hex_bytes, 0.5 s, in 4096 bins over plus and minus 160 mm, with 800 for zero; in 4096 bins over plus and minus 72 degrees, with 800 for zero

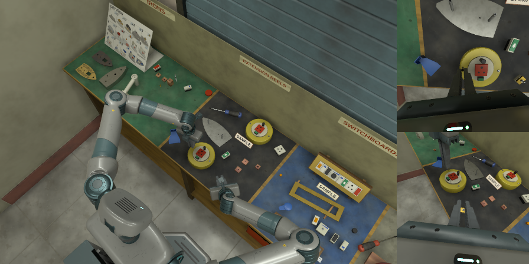R 17 1524 566, -12 71 70, 99 1 17, 12. L -129 1576 783, 0 100 1, 87 0 -50, 8. Camera 1657, -5 88 48, 100 6 0

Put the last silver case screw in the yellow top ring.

800800800800800800E757F380787E800800800FFF
